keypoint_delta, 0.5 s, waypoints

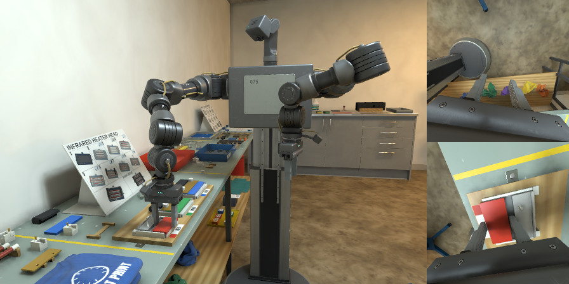R -163 420 879, -1 100 0, -97 -1 23, 50. L 267 315 1012, 0 100 0, -55 0 -84, 48. Base. Camera 461, 0 18 98, 100 2 0

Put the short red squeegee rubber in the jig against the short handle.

R509496499464507508466485508 L500500500499500500500500499
